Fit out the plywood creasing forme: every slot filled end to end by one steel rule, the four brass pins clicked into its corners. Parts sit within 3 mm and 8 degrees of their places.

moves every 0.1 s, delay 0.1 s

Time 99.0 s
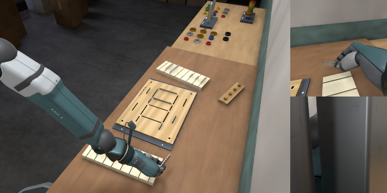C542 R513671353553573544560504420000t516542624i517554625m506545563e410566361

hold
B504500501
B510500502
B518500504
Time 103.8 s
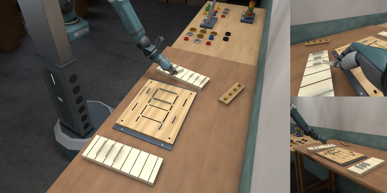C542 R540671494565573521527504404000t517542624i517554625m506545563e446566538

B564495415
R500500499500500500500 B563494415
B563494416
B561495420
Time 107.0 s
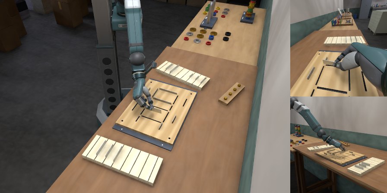C542 R505672428558572463442506419000t517542624i517554625m506545563e480571533

R499515492
R499510498
hold
R499500500
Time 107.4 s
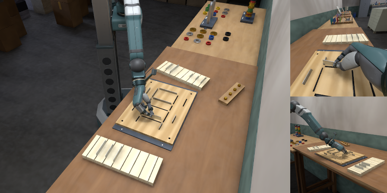C542 R505678423559571462440507420000t517542624i517554625m506545563e480579529

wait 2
R500500500500499501500
R500500500499498503500
R500501500499496504500
R500502500499496505500
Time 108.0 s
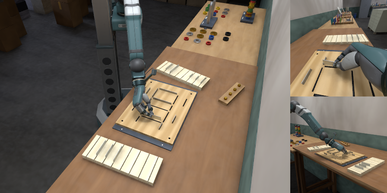C542 R505678423558572463441506419000t517542624i517554625m506545563e480579529

R501502500499496504500
R501501500499497503500
R500501500
R500502500
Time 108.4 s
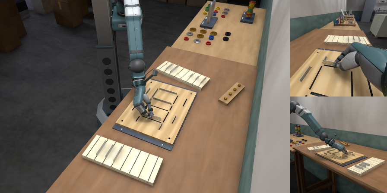C542 R505679423556575465445501417000t517542624i517554625m506545563e480580529

R500503500500500500500
R500504500
R499503501
R498502501
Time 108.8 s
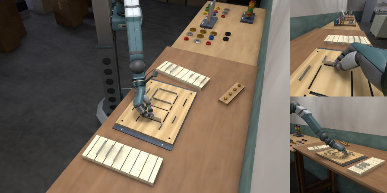C542 R505680423555576465445501416000t517542624i517554625m506545563e480581529

R499503501
R500504500
R500504500
hold
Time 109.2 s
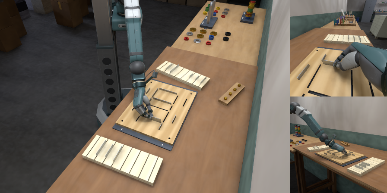C542 R504682423555576465445501416000t517542624i517554625m506545563e480582529

hold
hold
Rt500505498i500495498
Rt500499500i500499500
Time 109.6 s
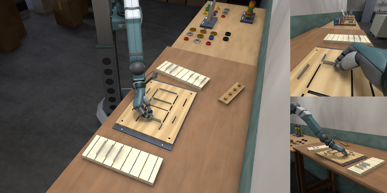C542 R504682423555576465445501416000t517542624i517554625m506545563e480582528

Rt500498500i500502500
Rt500496500i500504500
R500499500t500494500i499506500m500500502
Rt500494500m500499505
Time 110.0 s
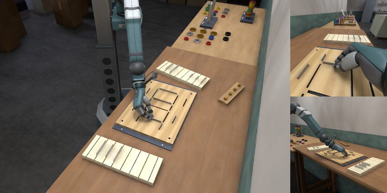C542 R504683423555576465445501416000t516539624i517556625m506545563e480582528

Rt499496500m500499504
Ri499501500m500499507
R500497500m500501504
R500492501m500501504
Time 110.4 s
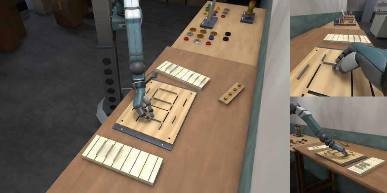C542 R504682423555576465445501416003t516534624i516561625m506543570e480582529

R500485501m500500502
R500480500m500500502
R500479500m500500502
R500481500m500500502
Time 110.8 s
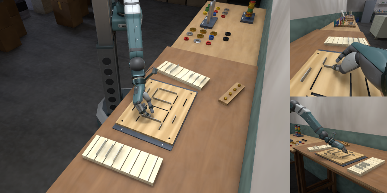C542 R504677423555576464445501416004t516534624i516561625m506544572e480578530

R500487500
R501494500
hold
hold
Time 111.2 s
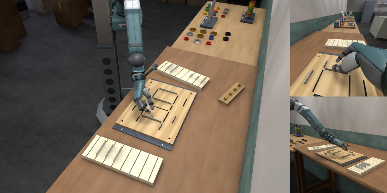C542 R504671423555576465445501416004t515534624i516561625m506544574e480574531

hold
B499500503
B495500510
B489500521
B484500532
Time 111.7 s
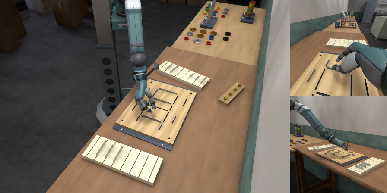C542 R507671424556576466447501415004t515534624i516561625m506544574e480574532

R499499500 B479499541
R501500500 B474499550
B470499558
B466498565
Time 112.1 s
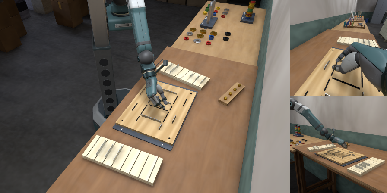C542 R521671431559576473457501410004t515534624i516561625m506544574e481574535

R500499501 B463498573
R501499501 B462498576
B461497578
B460497580
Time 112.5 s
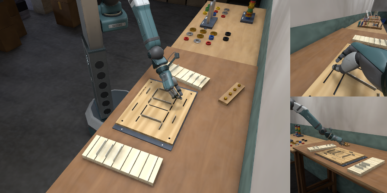C542 R544671449564575488480501402004t515534624i516561625m506544574e481574540

B461497578
B462497575
B464497572
B467498566
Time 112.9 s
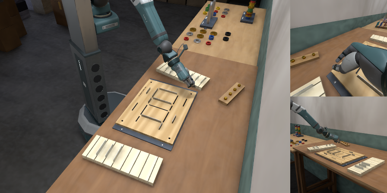C542 R562671472565576503504501400004t515534624i516561625m506544574e480574545

R500500500 B471498558
B475498551
R500500500 B479499542
B484499531
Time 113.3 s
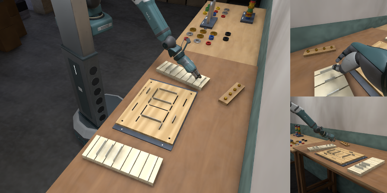C542 R572671490564576514521501402004t515534624i516561625m506544574e478574549

R500500499 B490499521
B496499511
R500501500
hold
